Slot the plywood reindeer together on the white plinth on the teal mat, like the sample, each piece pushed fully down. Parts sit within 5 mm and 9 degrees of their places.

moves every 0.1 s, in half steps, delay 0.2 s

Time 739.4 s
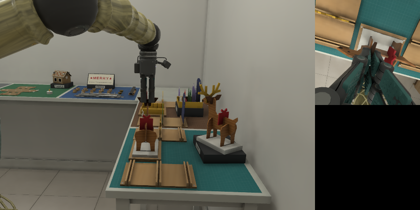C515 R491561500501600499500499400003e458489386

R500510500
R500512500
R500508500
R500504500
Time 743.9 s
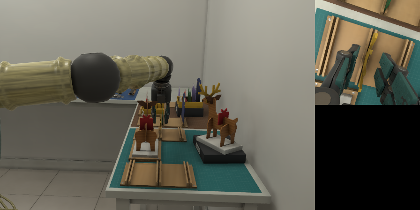C515 R503590531500597524600500500038e465527403

hold
R500500500
hold
R498500500500500500462
hold
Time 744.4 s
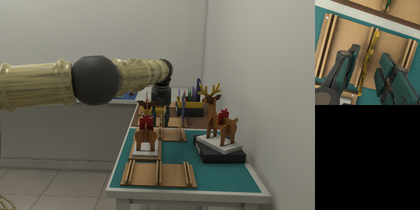C515 R503591531500597524600500500038e466528403

hold
hold
hold
R500500500
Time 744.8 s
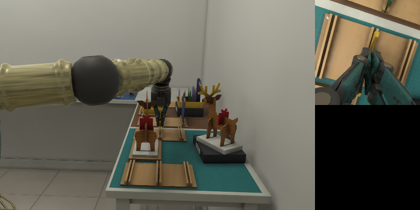C515 R503591531500597524600500500003e466528403

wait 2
R500474500
R500448500500502500500
R500420498500512500500
R499410496500522500500
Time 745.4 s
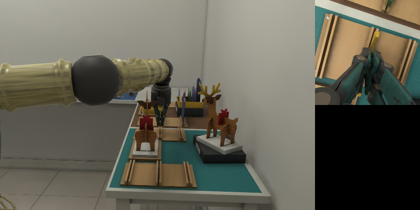C515 R503590531500597524600500500003e465527403

R496412493500536500500
R494422489500548500500
R491432486500552500500e489442488
R490440482500554500500e489446488
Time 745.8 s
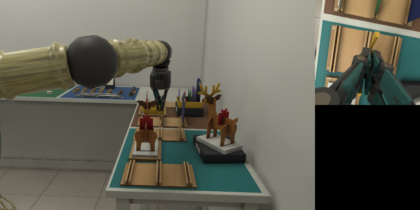C515 R503572530504597524599500484003e464515402

R487446478498554500500
R487448476498554500500
R485450475500556500500
R484452471500556500500
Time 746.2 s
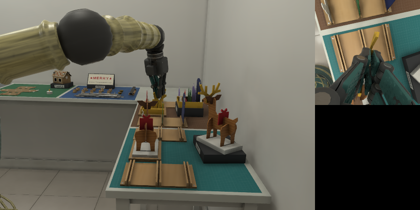C515 R501558526514597520584499446003e461502399

R481456469500554502500
R479456466500554502500
R477458460500556500500
R474464454498554500500
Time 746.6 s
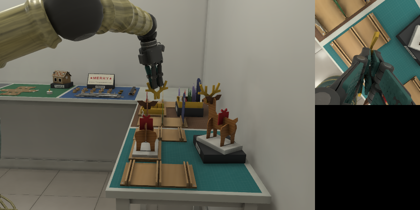C515 R498548520521597513556499417003e457490396

R472480453498550502500
R472496453498546502500
R481516467500536500500
R490526484500524500500
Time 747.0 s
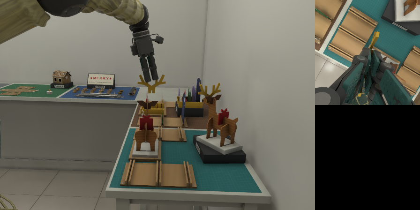C515 R492541511524597504519499402003e453479391

R497520495
hold
R498500500500502500500
hold
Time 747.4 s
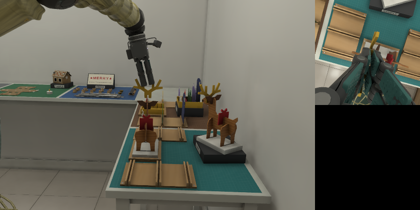C515 R490545506525597499500499400003e451476389

hold
hold
R500504500
R500508500
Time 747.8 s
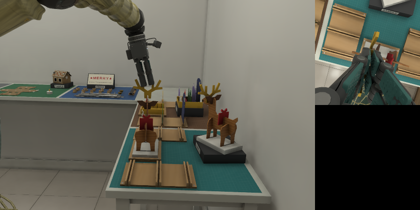C515 R490545506525597499499499400003e451476389

R500512500502500500500
R500512500
R500510500
R500510500
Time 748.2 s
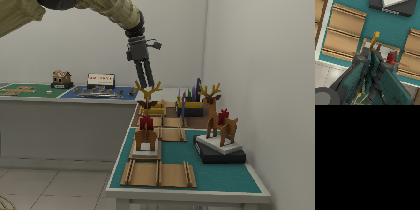C515 R490547506525597500499500400003e452477389

R500512500
R500512500
R500512500
R500512500
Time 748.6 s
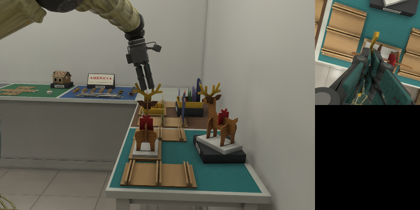C515 R490549506525597500499500400003e452478389

R498512500
R498510500
R500510500
R500510500
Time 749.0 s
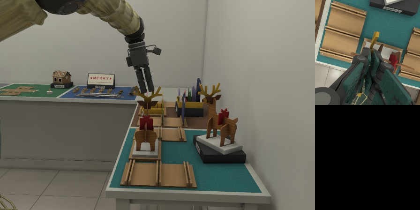C515 R490552506525597500499500400003e453479389

R500512500
R498510500
hold
R500502500
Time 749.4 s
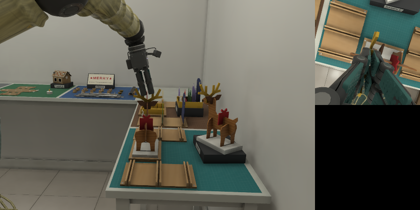C515 R490554506525597500499500400003e453480389

hold
hold
hold
R500502500500500498512
